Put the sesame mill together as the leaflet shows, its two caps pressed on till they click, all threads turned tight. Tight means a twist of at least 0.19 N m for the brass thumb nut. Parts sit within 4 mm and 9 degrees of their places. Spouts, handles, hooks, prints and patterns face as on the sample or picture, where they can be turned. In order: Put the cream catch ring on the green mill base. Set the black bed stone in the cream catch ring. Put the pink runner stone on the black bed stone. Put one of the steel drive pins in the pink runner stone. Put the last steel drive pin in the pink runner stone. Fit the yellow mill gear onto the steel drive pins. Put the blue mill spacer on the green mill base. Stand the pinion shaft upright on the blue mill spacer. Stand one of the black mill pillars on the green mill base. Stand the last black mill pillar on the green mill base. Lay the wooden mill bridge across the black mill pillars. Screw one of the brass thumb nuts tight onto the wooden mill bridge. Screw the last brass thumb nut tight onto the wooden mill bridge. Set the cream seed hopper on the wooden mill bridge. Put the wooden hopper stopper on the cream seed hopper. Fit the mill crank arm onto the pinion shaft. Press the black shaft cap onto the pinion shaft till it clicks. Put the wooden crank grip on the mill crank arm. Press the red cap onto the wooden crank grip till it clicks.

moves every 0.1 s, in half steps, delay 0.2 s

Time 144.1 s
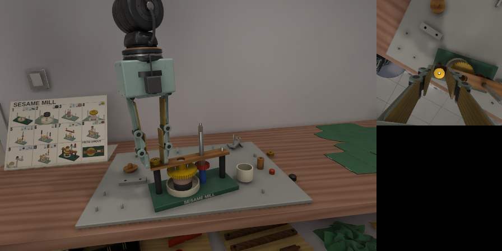C517 R473558375500600500585500553037e425374335

R500500500500422500500
R500500500500422500500
R500500500500422500500
R500500500500432500500
R500500500500462500500
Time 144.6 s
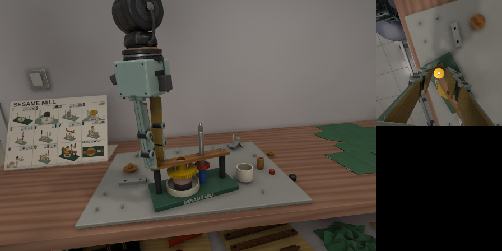C517 R473558375500600500525500597037e425373335

hold
hold
R501500498500500500487
hold
R500500500
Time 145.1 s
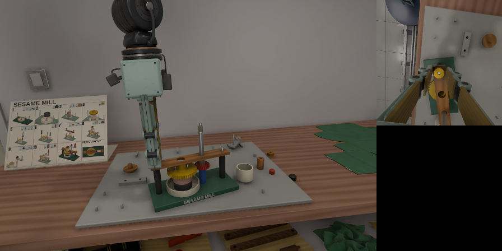C517 R473558375500600500493500600037e424373335

hold
hold
R500500500500502500495
R500500500500512500500
R500500500500542500500
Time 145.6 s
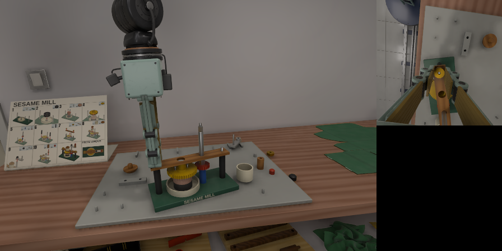C517 R473558375500600500493500600027e425373335

R499500502500570500500
R500500500500580500500
R500500500500580500500
R500500500502586501500
R500500500500586500500
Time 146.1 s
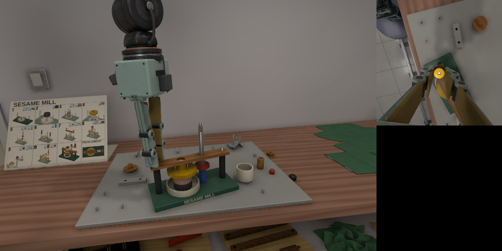C517 R473558375500600499534501594026e425374335

R500500500500584500500
R500500500500582500500
R500500500500582500500
R500500500500582500500
R500500500500584500500
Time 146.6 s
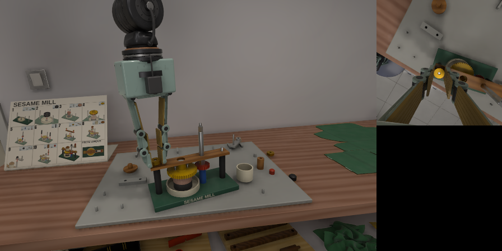C517 R473558375500600500591500542026e425373335

R500500500500584500500
R500500500500584500500
R500500500499582502500
R500500500499582502500
R500500500500582500500
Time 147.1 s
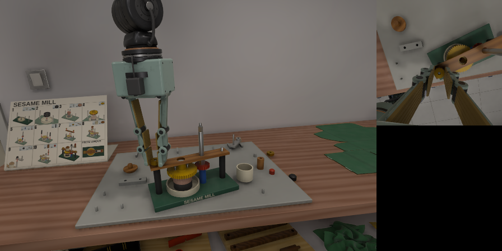C517 R473558375500600500594500467026e425373335

R500500500500584500500
R500498500500584500500
R499498502500582500500
R499498502500584500500
R500498500502584501500
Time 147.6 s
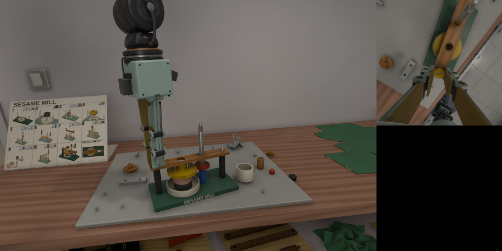C517 R473558375500600500545500411026e425374335

R500498500500584500500
R500498500500584500500
R500498500500582500500
R501498498501582498500
R500498500500586500500
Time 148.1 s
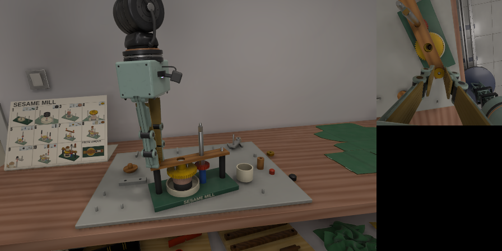C517 R473558375500600500470500405026e425374335

R500498500500586500500
R500498500500582500500
R500498500500582500500
R500498500500582500500
R500498500500584500500
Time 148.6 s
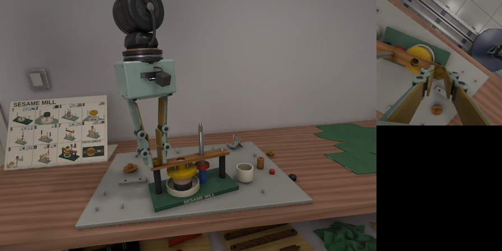C517 R473558375500600500412500452025e425374335

R500498500500586500500
R502498501500584500500
R502498501500566500500
R502498501501534498500
hold
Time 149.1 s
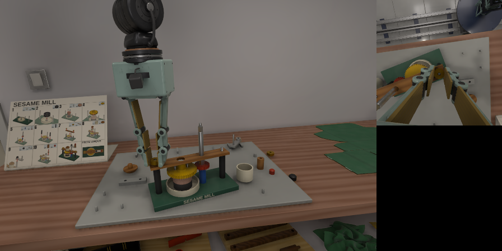C517 R473558375500600500404500527025e425374335

hold
R501498498499522502500
R501498498500536500500
R503498500500528500500
hold
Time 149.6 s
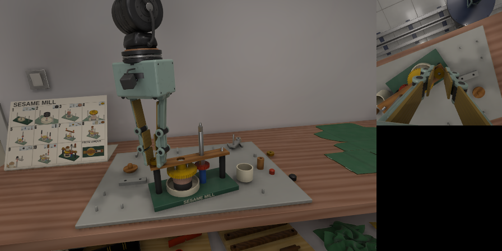C517 R473558375500600500411500545026e425374335

hold
R502498501501502498510
hold
hold
hold
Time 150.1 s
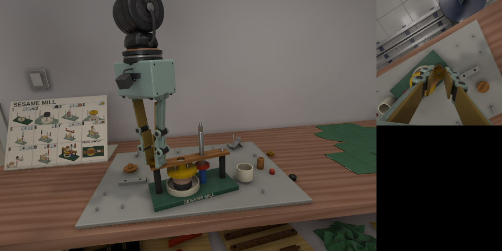C517 R473559375500600500416500554027e425374335

R500500500500496500500
R500500500500468500500
R500500500500436500500
R500500500500422500500
R500500500500420500500
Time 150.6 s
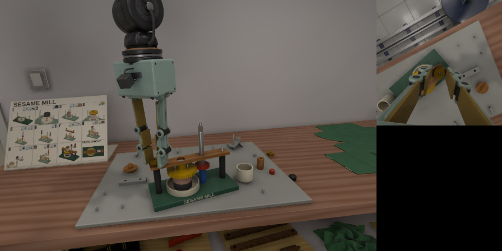C517 R473558375500600500411500546036e425374335

R500500500500422500500
R500500500500422500500
R500500500500422500500
R500500500500422500500
R498500499500422500500
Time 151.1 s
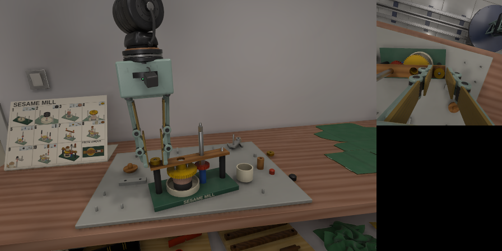C517 R473558375500600500404500473036e425374335

R498500499500422500500
R500500500500442500500
R502500501500474500500
hold
R500500500500502500487
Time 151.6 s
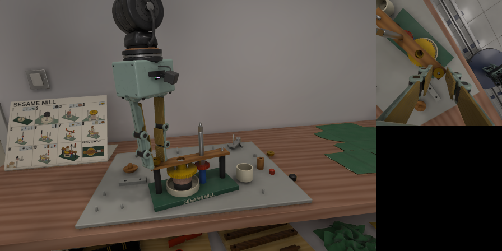C517 R473558375500600500443500418036e425374335

hold
R500500500500500500500
hold
hold
hold
